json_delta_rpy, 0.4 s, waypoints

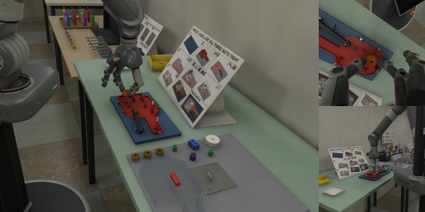R 412 183 943, -1 0 -100, -85 53 0, 28, tips 0 -27 175, 30 95 176, 0 24 178, -30 95 177. Base. Camera 608 -770 1450, -6 86 -51, 99 12 9

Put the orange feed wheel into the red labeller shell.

{"arm": {"position": {"x": -0.6, "y": -0.6, "z": -9.0}, "rotation": {"roll": -0.1, "pitch": -0.2, "yaw": 0.0}, "grip": 0.08, "thumb": {"thumb_x": 0.0, "thumb_y": 5.6, "thumb_z": -1.7}, "index": {"index_x": 0.0, "index_y": 0.1, "index_z": -0.1}, "middle": {"middle_x": 0.0, "middle_y": -7.9, "middle_z": -2.2}, "ring": {"ring_x": 0.0, "ring_y": -0.1, "ring_z": 0.1}}}
